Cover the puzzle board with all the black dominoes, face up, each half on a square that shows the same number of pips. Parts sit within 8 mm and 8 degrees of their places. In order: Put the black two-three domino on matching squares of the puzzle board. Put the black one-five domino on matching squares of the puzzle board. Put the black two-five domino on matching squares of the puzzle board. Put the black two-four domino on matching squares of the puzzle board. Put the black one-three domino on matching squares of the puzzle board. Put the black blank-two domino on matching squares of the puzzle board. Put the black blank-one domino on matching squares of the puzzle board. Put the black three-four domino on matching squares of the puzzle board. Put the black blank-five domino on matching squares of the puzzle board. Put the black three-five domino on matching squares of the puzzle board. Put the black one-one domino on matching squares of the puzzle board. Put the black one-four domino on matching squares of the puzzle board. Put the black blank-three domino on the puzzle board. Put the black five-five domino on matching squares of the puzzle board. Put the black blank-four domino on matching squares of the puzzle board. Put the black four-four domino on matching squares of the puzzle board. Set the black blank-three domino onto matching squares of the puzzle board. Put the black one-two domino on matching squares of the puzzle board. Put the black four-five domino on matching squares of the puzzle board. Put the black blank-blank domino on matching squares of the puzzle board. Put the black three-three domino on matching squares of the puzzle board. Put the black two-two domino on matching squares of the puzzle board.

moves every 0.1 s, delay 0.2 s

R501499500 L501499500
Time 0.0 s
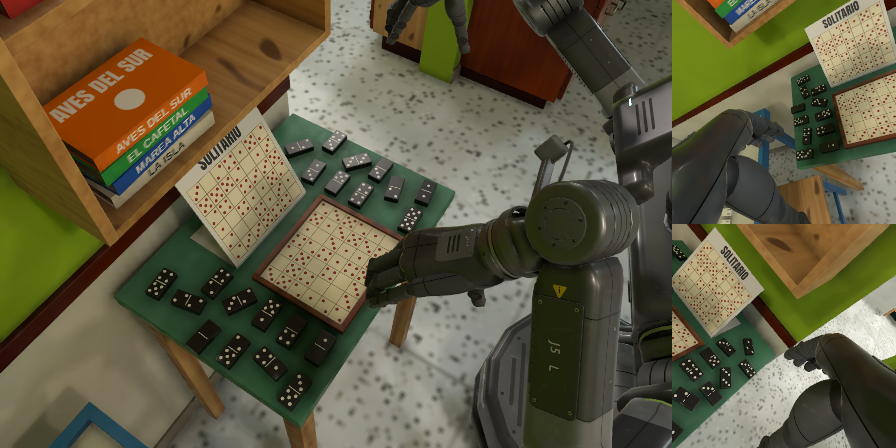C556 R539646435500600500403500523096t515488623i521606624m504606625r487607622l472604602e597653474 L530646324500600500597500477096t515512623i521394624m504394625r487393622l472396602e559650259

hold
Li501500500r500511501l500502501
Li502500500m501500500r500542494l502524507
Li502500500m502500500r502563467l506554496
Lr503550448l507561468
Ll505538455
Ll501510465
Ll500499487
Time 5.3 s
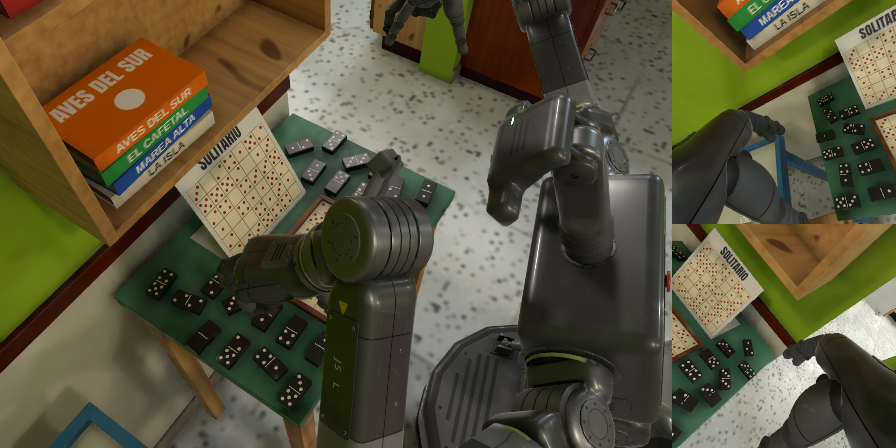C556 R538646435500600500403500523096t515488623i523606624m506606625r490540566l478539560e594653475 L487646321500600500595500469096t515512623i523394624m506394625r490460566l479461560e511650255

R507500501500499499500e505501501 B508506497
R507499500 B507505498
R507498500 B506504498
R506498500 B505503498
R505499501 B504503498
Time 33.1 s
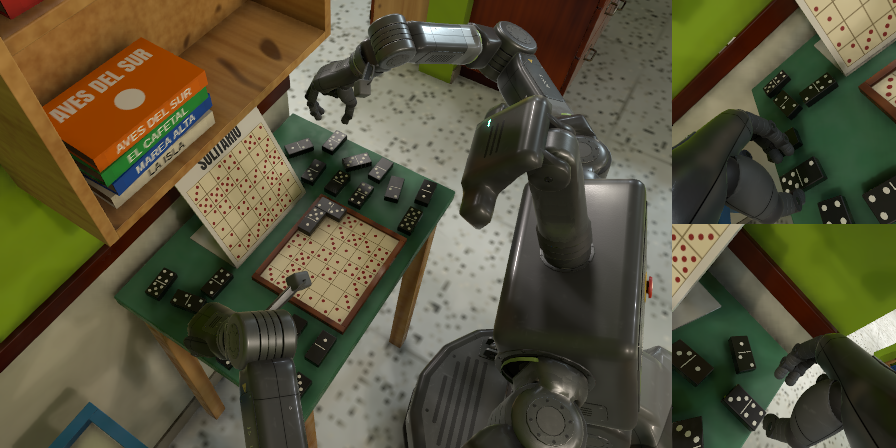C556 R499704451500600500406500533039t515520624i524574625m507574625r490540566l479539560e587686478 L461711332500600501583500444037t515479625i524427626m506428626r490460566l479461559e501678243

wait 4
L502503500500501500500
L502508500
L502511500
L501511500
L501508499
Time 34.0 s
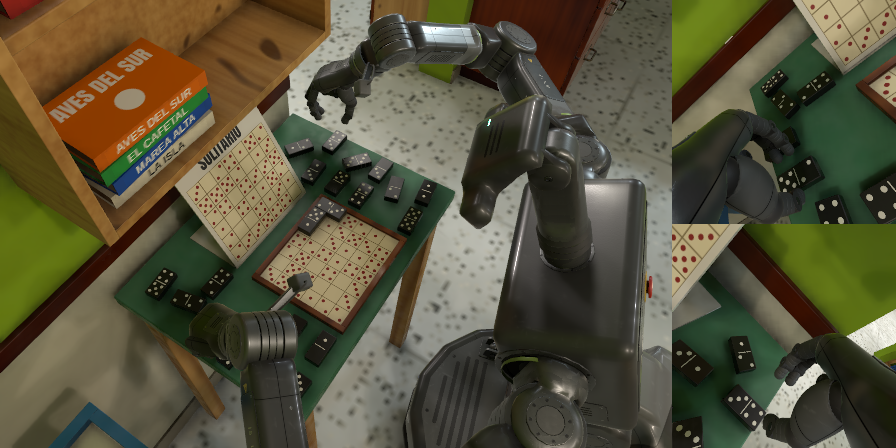C556 R499704451500600500405500533039t515520624i524574625m507574625r490540566l479539560e587686478 L461713332500600500583500444037t515479625i524427626m506428626r490460566l479461559e501679243

L501505499
hold
hold
hold
Lt500494500i500506500m500505500
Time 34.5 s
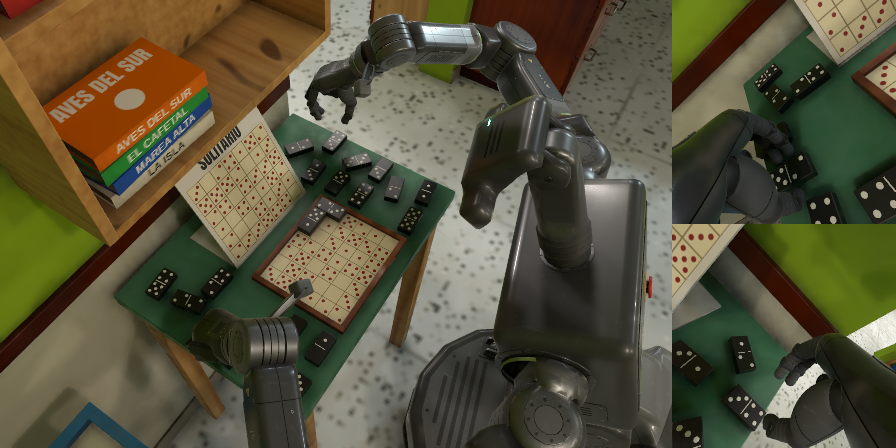C556 R499704451500600500405500533039t515520624i524574625m507574625r490540566l479539560e587686478 L461717332500600500583500444037t515479625i524427626m506428626r490460566l479461559e502681242

hold
Lt500494500i500506500m500505500
Lt500495500i500506500m500506500
Lt500499500i500502500
Lt500496499i500503499m500501499
Lt500490497i499504498m500502498r500500498l500500499
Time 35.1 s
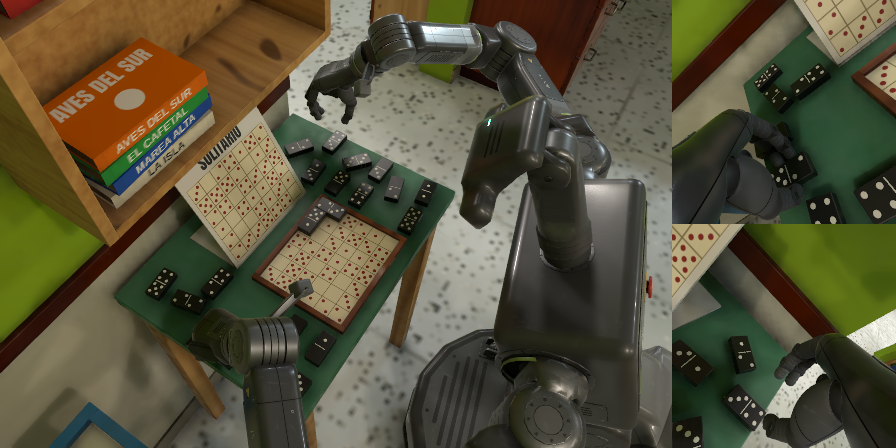C556 R499704451500600500406500533039t515520624i524574625m507574625r490540566l479539560e587686478 L461717332500600500583500444026t515474625i524434626m506433626r490460566l479461559e502681242

Lt501484496i499507498m500505498r500500497l500500497
L501494499t501484496i499508498m500507498r500500497
L501486499t502485496m500507497r500500497l501500497
L503479502500502500500r500500497e497491505
L507478508500505500500r500500497l501499498e496489506
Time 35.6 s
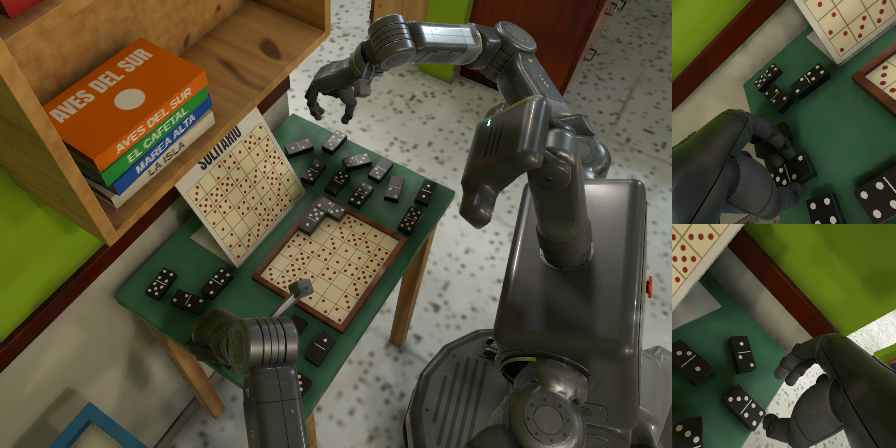C556 R499704451500600500406500533039t515520624i524574625m507574625r490540566l479539560e587686478 L461716332500600500583500444024t515472624i524434626m506434626r490460563l479460557e502680242

L515482517500512500500r500500497l500500498
L524487528500521500500
L533492538501528501500r500499497l500500498
L539495545501533501500
L542498548501535500500e482500531
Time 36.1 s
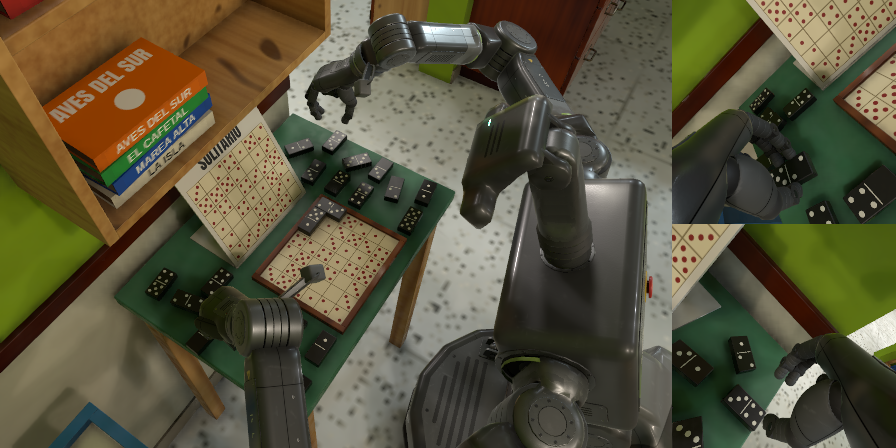C556 R500704451500600500406500533039t515520624i524574625m507574625r490540566l479539560e587686478 L467708339500600500572500431023t515472624i524434626m506434625r490460559l479460554e499677246

L542499548501535500500r500499499l500499499e482500535
L542499548502535500500
L542498548502535500500
L542500549502536499500r499499499l500499499
L541501548502536500500
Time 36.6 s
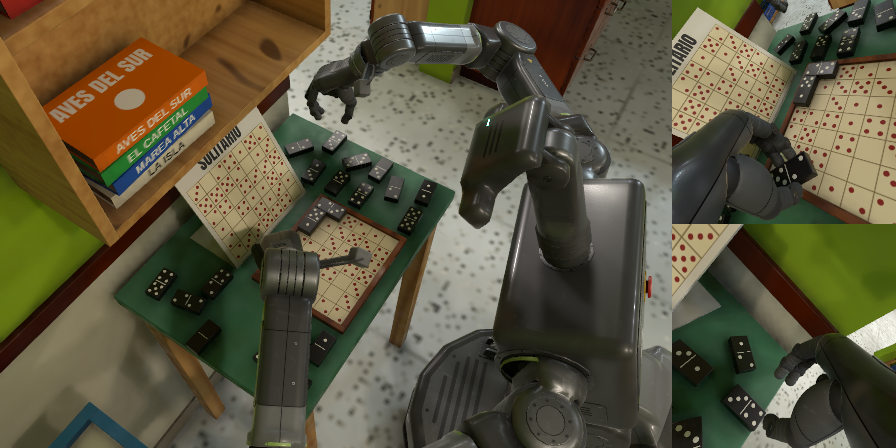C556 R499704451500600500406500533039t515520624i524574625m507574625r490540566l479539560e587686478 L486707363499600502521502402023t515472624i524434626m506434625r490459557l478459552e490677262

L540501546502535500500e491507559
L537502542501531500500e495506556
L530502533501525499500e499506548
L521502522501517499500
L511500511501509500500
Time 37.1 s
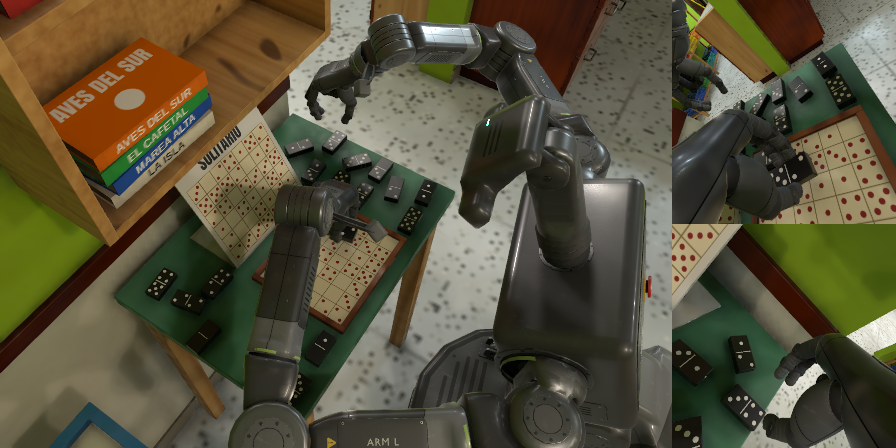C556 R499704452500600500406500533039t515520624i524574625m507574625r490540566l479539560e587686478 L506708387501600503461504408023t515472624i524434626m506434625r490458556l478458551e484680290

hold
L501499500
hold
hold
hold
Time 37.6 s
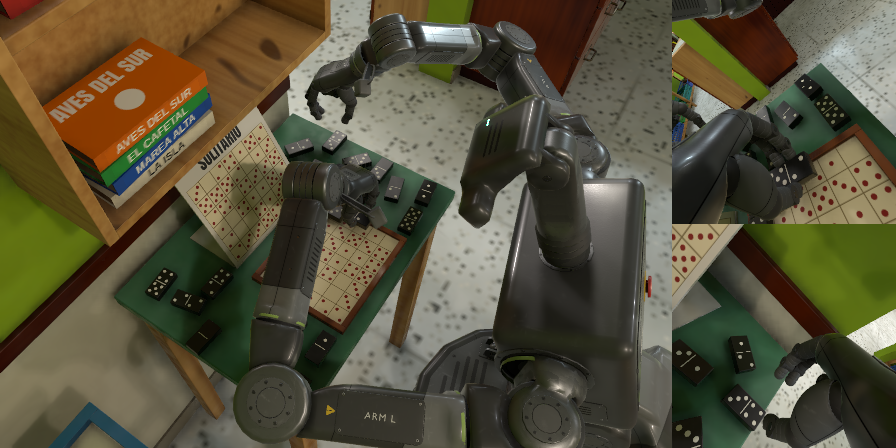C556 R500704451500600500405500533039t515520624i524574625m507574625r490540566l479539560e587686478 L512708394502600504446504416023t515472624i524434626m506434625r490458556l478458551e485682300

hold
L500499498
hold
L500499498
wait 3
L500504499501499500500t503485496i498509498m500506498r500499500
L500510498501498499500
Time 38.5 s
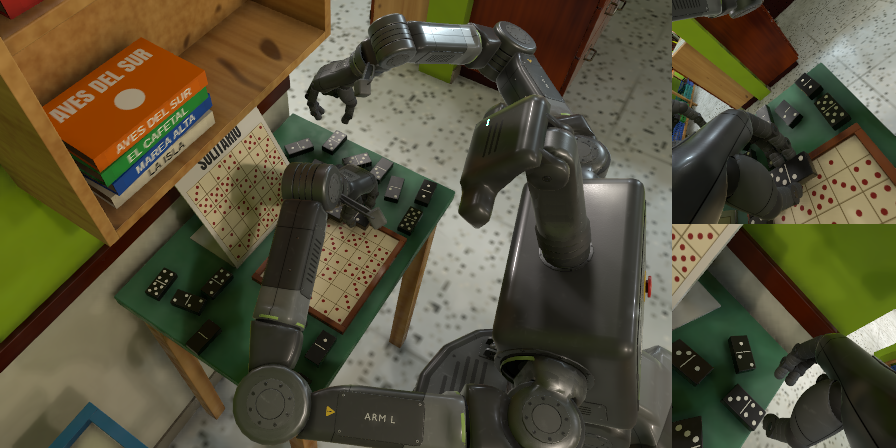C556 R500704452500600500406500533039t515520624i524574625m507574625r490540566l479539560e587686478 L512709394502600504446504416023t515472624i524434626m506434625r490458556l478458551e485682299

L499511498501498499500
L499508499
L499506500
L499505501
L500503502
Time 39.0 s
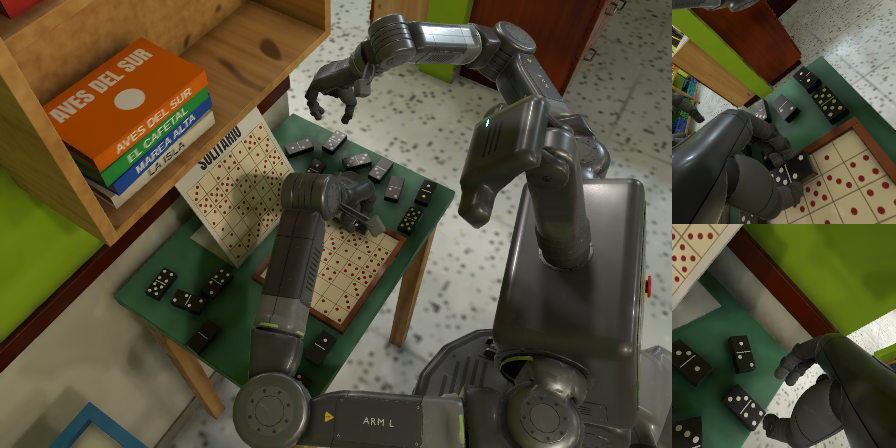C556 R499704452500600500406500533039t515520624i524574625m507574625r490540566l479539560e587686478 L511713394503600505448506415023t516472624i523434626m507434625r490457556l478458551e484685298

L501501502
hold
hold
hold
Lt500492498i500504499m500503499
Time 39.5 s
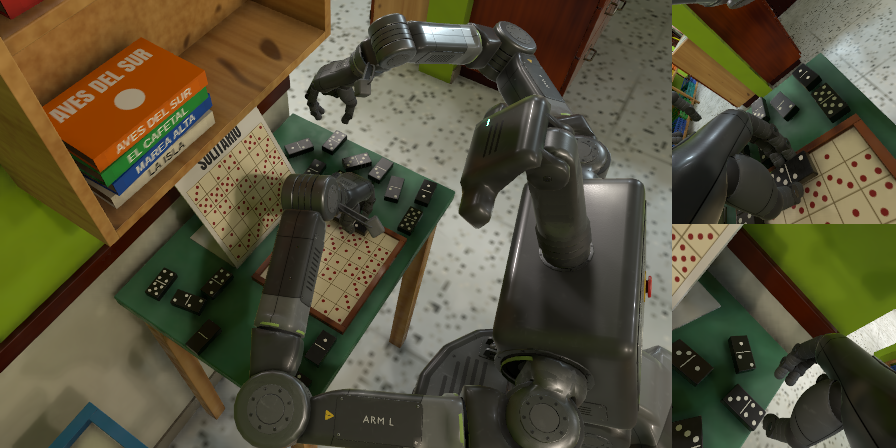C556 R500704452500600500406500533039t515520624i524574625m507574625r490540566l479539560e587686478 L511715395503600505448506415023t516473625i523435626m507434625r490457556l478458551e485686299

L501499500t499500500i500501500m500501500
L501498500t500501500i500499500m500499500
L501497500t500501500i499498500m500498500
L501491500t501501500i500497500m500497500
L500486498t500502500i500497500m500497500
L498483491500497500500t500504500i500494500m500496500r500500503l500501503
R499499495500501500500 L493485482500492500500t499503500i500496500r500501504
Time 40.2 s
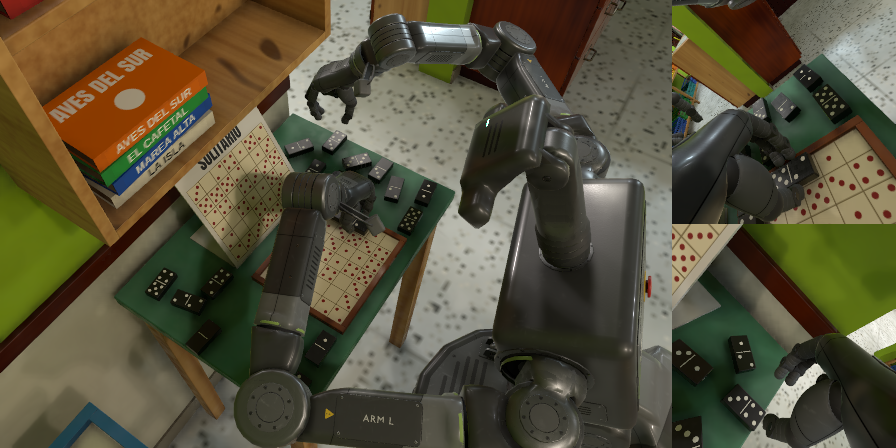C556 R499704452500600500406500533039t515520624i524574625m507574625r490540566l479539560e587686478 L511713395503600505448506415028t516475625i523432626m507432625r490457556l478458551e485685299

R491504475500505500500 L485488468500483500500r500502507l501502506e499489462
R483509452500509500500 L477492456499476500500l501501503e502489446
R478514439501511500500 L468495449499470501500r500499503l500500503e507489439
R479513442501510500500 L463498451499467500500r500500502l500500502
R487510463500506500500 L459499458498465500500i500500499r500500502
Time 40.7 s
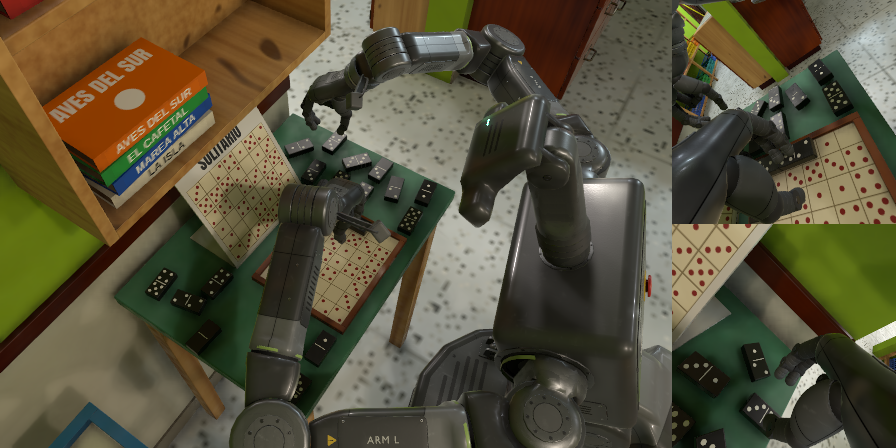C556 R496706442500600499408500539039t515520624i524574625m507574625r490540566l479539560e578687476 L506707384502600505468505406036t516478625i524427626m507428625r490459563l478460556e485680285

R496504486500503500500 L457500465498465500500r500501502
L453499474498466500500l501500501
L449500481498465500500
L445501489498465500500e500493501
L444503496498465500500l500501501e496492511
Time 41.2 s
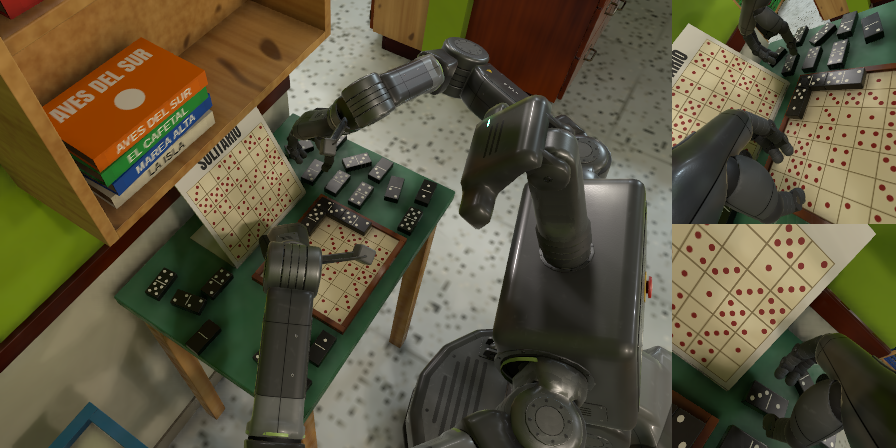C556 R491710427500600500412500548039t515520624i524574625m507574625r490540566l479539560e563688470 L484707363500600503526503404036t516479625i524427625m507428625r490459565l478460558e490677262

L445505504499468500500e492495522
L449507508499472500500e491498528
L463506509499480500500
L477503507499487500500
L490502504500493501500
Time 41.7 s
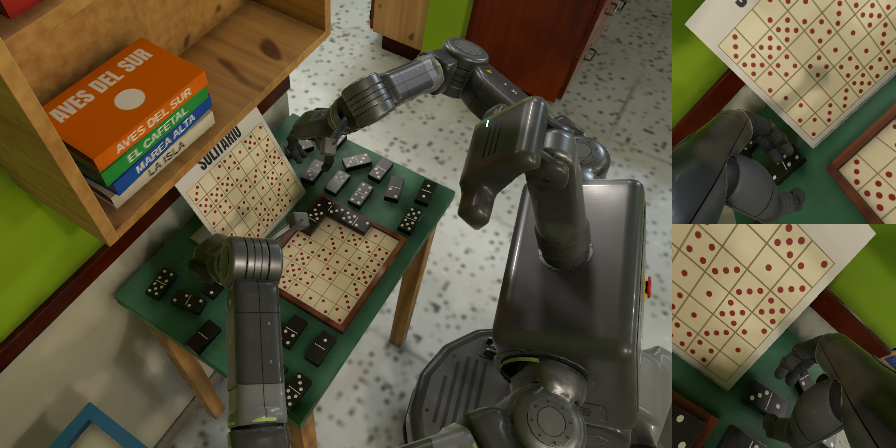C556 R490711427500600500412500548039t515520624i524574625m507574625r490540566l479539560e563688470 L456710361501600501575500434036t516479625i524427625m507428625r490460566l479461560e489675268

hold
L500499500500500501500
L501499500
hold
hold
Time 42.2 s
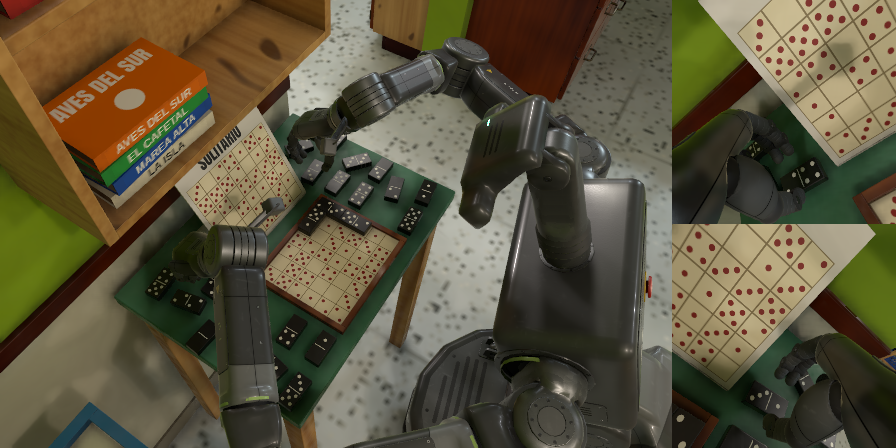C556 R491710427500600500412500548039t515520624i524574625m507574625r490540566l479539560e564688470 L450711363500600500583500444036t516479625i524427625m507428625r490460566l479461560e487675272

hold
L502499501
R501499500
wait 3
R500504499 L501501498
R500510499 L502504498
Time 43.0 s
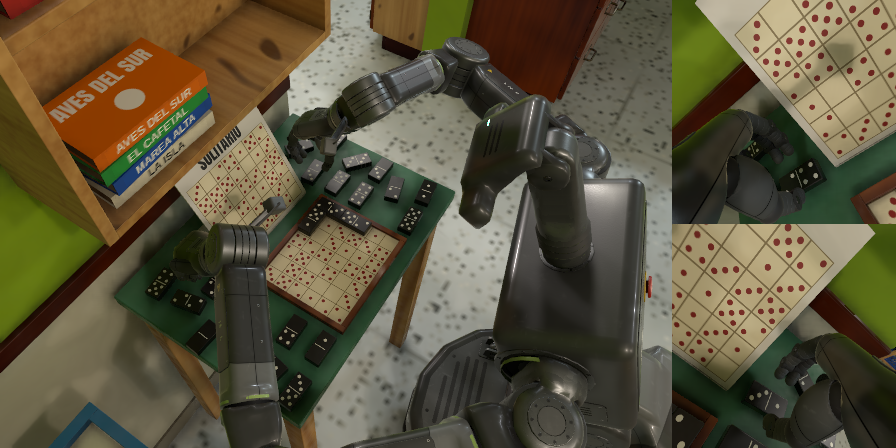C556 R491710427500600500412500548039t515520624i524574625m507574625r490540566l479539560e564688470 L450711364500600500583500444036t516479625i524427625m507428625r490460566l479461560e487675273

R501513500 L502507498
R501511500 L501508499
R501507500 L500508499
R501504499 L501507499
R501502499 L501506499
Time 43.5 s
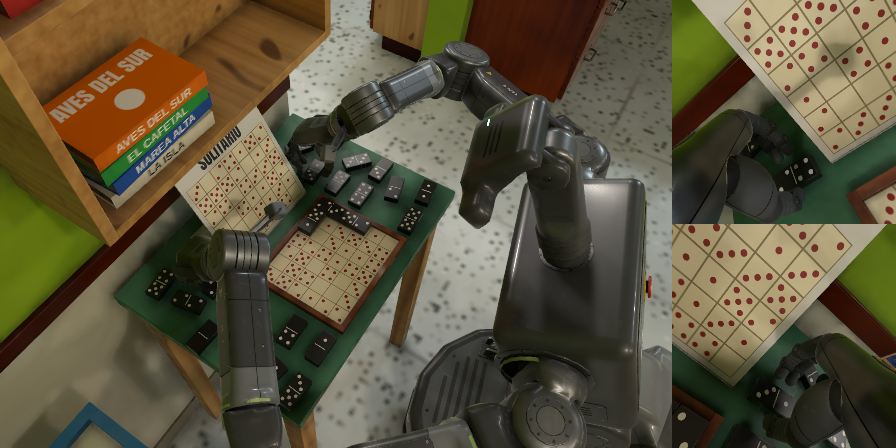C556 R490716427500600500412500548039t515520624i524574625m507574625r490540566l479539560e565691470 L450714363500600500583500444036t516479625i524427625m507428625r490460566l479461560e487676272

L501504499
hold
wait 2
Rt500505500i500495500m500495500 Lt499494499i500504500m500505500
hold
Rt500505500i500495500m500495500 Lt500495500i500504500m500505500
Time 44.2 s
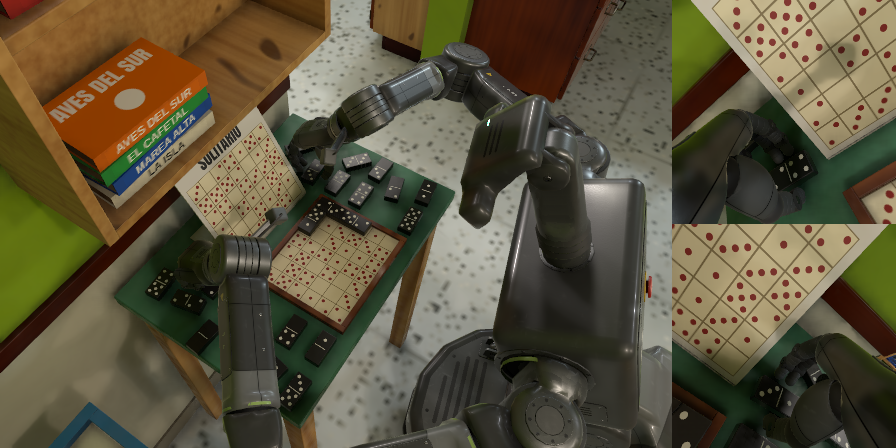C556 R490717427500600500412500548039t515520624i524574625m507574625r490540566l479539560e565691470 L450717363500600500583500444036t516479625i524427625m507428625r490460566l479461560e487678271

Rt500504500i500495500m500495500 Lt500497500i500504500m500505500
Rt500504500i500495500m500495500 Lt500502500i500504500m500501500
Rt500504500i500494500m500495500 Li500504501
R501494500t500502499i500498499m500499499 L501495500t500496499i500499500m499502499
R501486500t501508498i499497499m500497499r500500498l500500498 L501489500t501488498i500501499m499505498r500500498l500499498
